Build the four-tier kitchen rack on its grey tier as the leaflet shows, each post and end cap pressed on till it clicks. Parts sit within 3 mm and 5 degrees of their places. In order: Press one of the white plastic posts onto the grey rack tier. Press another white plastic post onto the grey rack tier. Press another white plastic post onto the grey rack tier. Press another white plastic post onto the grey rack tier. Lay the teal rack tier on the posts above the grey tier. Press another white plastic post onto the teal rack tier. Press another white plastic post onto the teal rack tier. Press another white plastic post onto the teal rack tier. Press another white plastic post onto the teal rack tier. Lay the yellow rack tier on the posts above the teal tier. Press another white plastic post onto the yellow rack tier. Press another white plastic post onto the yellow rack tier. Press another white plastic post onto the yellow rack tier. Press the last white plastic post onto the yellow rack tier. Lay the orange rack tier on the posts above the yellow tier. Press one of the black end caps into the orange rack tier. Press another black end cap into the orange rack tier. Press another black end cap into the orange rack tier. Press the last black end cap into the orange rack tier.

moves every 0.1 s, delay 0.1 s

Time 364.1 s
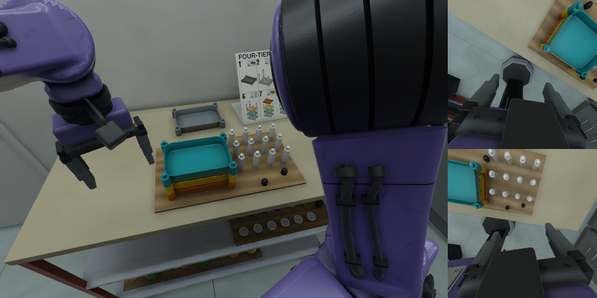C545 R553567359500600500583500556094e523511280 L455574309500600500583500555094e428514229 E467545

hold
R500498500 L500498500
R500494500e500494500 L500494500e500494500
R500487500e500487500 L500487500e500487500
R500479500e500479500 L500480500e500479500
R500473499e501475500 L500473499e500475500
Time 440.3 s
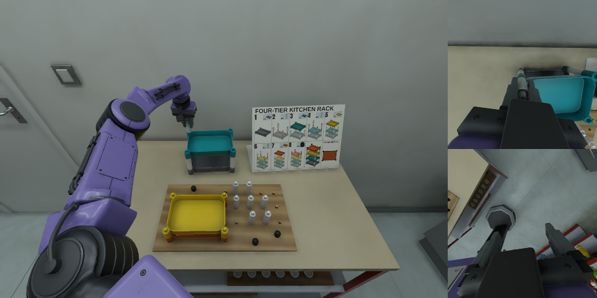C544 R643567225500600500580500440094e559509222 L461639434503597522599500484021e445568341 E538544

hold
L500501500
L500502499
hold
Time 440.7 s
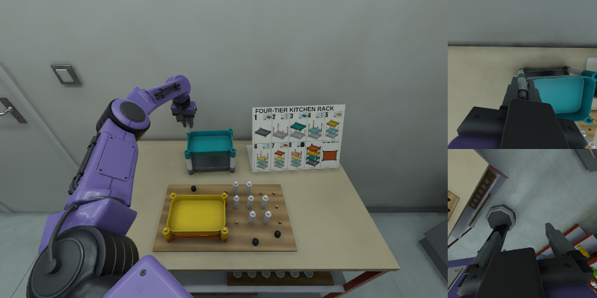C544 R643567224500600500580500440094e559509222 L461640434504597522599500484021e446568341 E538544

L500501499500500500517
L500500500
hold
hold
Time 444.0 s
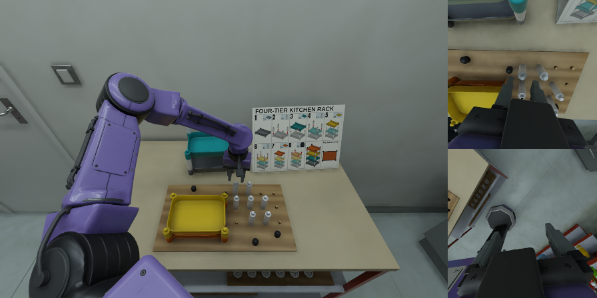C544 R643568225500600500580500440094e559509222 L514656370500600500599500485038e453553338 E538544

L500513500
L500524500
L499532500
L500536500
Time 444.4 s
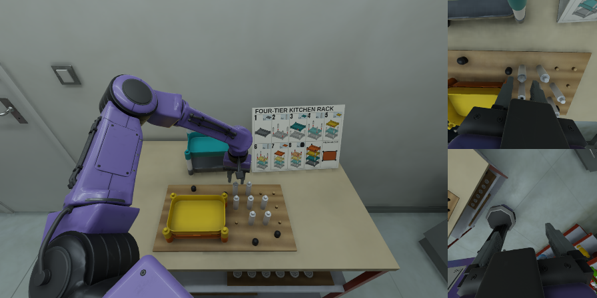C544 R643568225500600500580500440094e559509222 L514660370500600500599500484038e456556339 E538544

L500534500e510520505
L500527500
L500520500
L500511500
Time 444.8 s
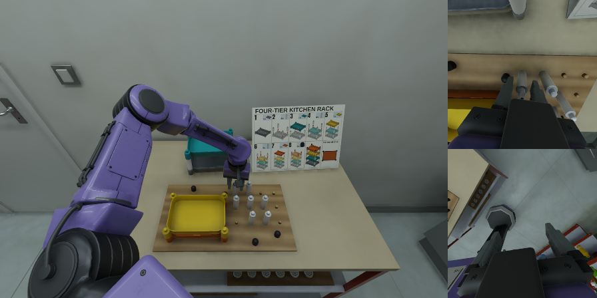C544 R643568224500600500580500440094e559509222 L514671370500600500599500484038e459561341 E538544

hold
hold
L500500500500500500462
hold
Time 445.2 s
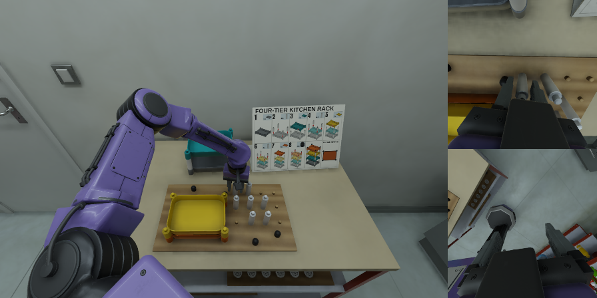C544 R643567225500600500580500440094e559509222 L514673370500600500599500484037e459562341 E538544

hold
hold
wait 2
L500492500
L498484501
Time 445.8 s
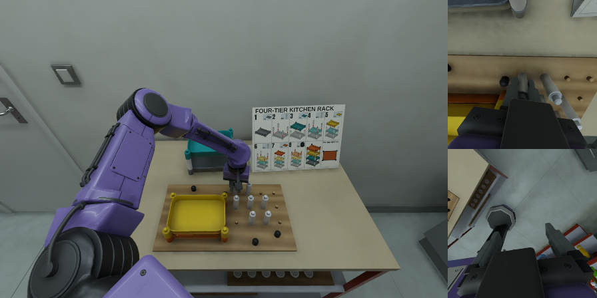C544 R643567225500600500580500440094e559509222 L514673370500600500599500484021e459562341 E538544

L489471506
L477462513e469483495
L464456520e457482492
L455455525e451487490
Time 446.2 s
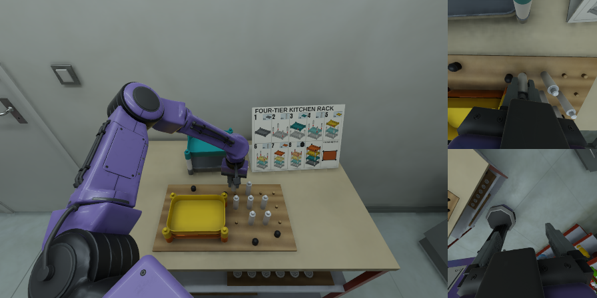C544 R643568225500600500580500440094e559509222 L510664372501600501599499484021e450556339 E538544

L450456528e452490488
L448457530e455494487
L448458531e459496486
L447458531e463499486
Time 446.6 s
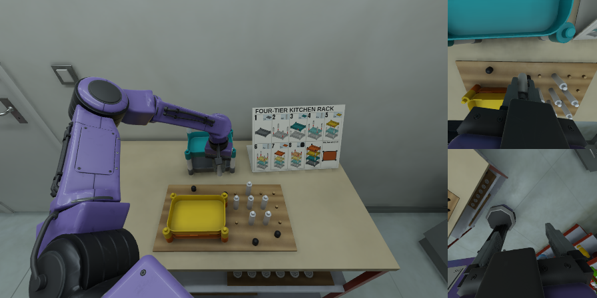C544 R643568224500600500580500440094e559509222 L494649381501600500599499484021e434553334 E538544

L447459531e467501486
L446460531e471503487
L446463531e477504489
L447468530e483504492
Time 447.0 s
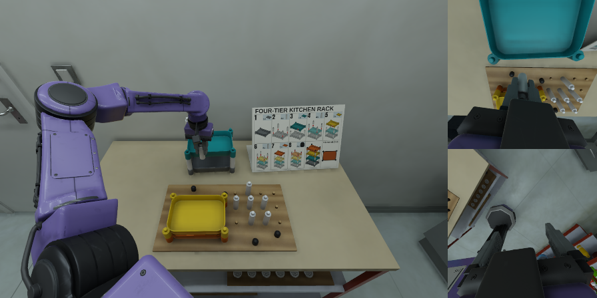C544 R643568225500600500580500440094e559509222 L474633393501600500599499484021e423554330 E538544

L460485523e491504496
L476501514e497505500
L490509506
hold
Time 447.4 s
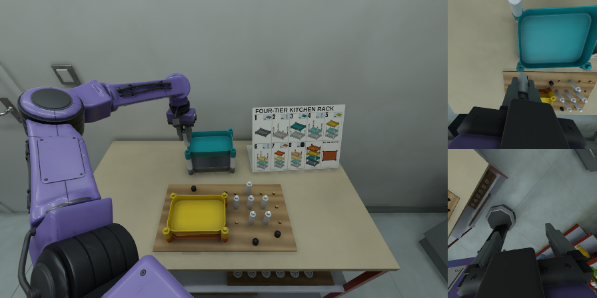C544 R643567225500600500580500440094e559509222 L463630399501600500599499485021e421556329 E538544

hold
hold
hold
L500506500
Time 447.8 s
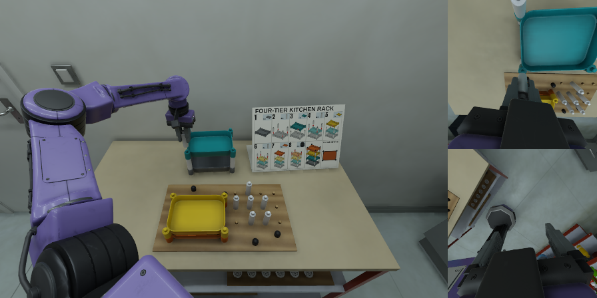C544 R643568225500600500580500440094e559509222 L463631399500600500599500485021e421556329 E538544

L501513500
L501518499
L501519499
L500517500
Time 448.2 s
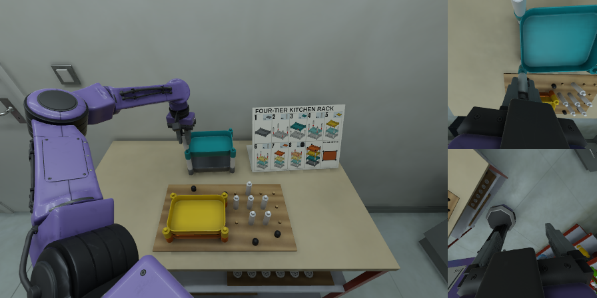C544 R643568224500600500580500440094e559509222 L463636399500600500599500485021e422557330 E538544

L500516500
L500515501
L500513502
L499511501
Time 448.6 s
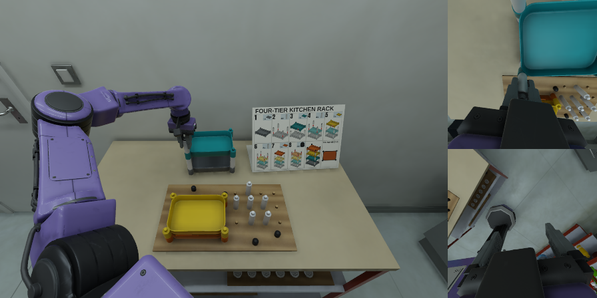C544 R643568225500600500580500440094e559509222 L463640399500600500599500484021e423558331 E538544

hold
hold
hold
hold
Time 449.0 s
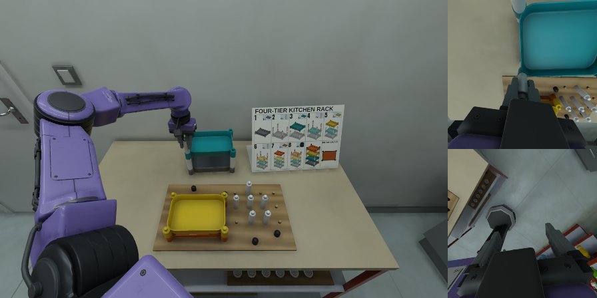C544 R643568225500600500580500440094e559509223 L463640400500600501599500484021e423558332 E538544

L500504501
L500498500
L500497500
hold
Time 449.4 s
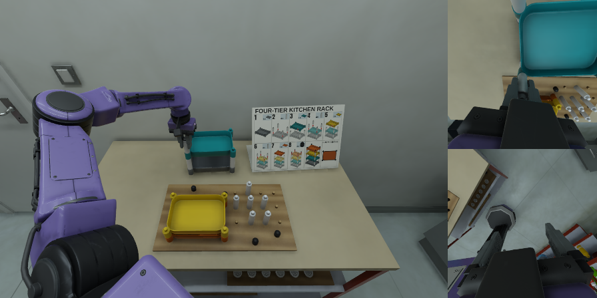C544 R643567224500600500580500440094e559509222 L463640399500600500599500485021e423557330 E538544

hold
hold
hold
hold
